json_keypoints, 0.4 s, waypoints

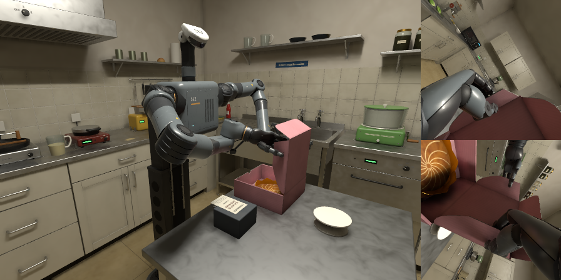R 491 11 244, 88 -33 -34, 35 94 0, 0, tips 17 39 123, 24 53 124, 6 52 125, -13 52 120. L 513 265 239, 56 -81 17, -83 -56 2, 12, tips 16 -33 123, 25 -61 126, 6 -60 124, -14 -58 121. Base. Camera 727 -779 512, -56 78 -26, 81 58 -1
{"right": {"points": [384.7, 49.7, 284.6, 487.2, 1.3, 244.2, 494.1, 20.1, 244.1], "thumb": [17.3, 39.1, 123.3], "index": [24.1, 53.3, 123.7], "middle": [5.6, 51.7, 124.5], "ring": [-13.0, 52.1, 119.9]}, "left": {"points": [446.2, 362.8, 217.9, 500.0, 256.4, 238.9, 526.1, 274.1, 238.2], "thumb": [16.4, -32.9, 123.2], "index": [24.8, -61.4, 125.6], "middle": [5.6, -60.5, 124.1], "ring": [-13.6, -58.3, 121.4]}, "base": [0.0, 0.0, 0.000]}

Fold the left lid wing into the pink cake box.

{"right": {"points": [383.7, 48.0, 285.4, 486.9, 0.9, 245.0, 493.6, 19.7, 245.0], "thumb": [20.4, 56.6, 117.4], "index": [24.0, 49.6, 122.8], "middle": [5.6, 41.8, 118.9], "ring": [-13.0, 48.7, 118.4]}, "left": {"points": [433.2, 411.2, 209.9, 460.8, 294.2, 231.5, 503.1, 313.1, 230.6], "thumb": [16.3, -25.5, 123.5], "index": [25.4, -66.3, 124.8], "middle": [5.6, -67.2, 124.4], "ring": [-14.6, -66.6, 121.4]}, "base": [0.0, 0.0, 0.001]}
